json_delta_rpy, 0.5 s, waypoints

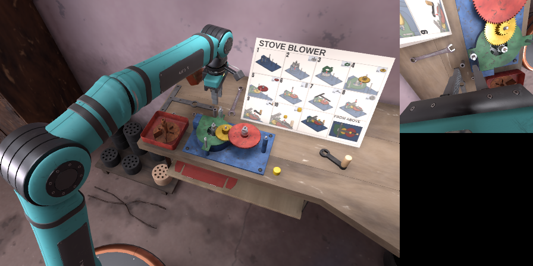R 789 47 919, 0 0 -100, -96 -28 0, 30. Camera 235 -382 1583, 45 44 -77, 63 -78 -7

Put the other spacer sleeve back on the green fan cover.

{"arm": {"position": {"x": 11.4, "y": 21.5, "z": -31.3}, "rotation": {"roll": 0.1, "pitch": -0.1, "yaw": 0.0}}}
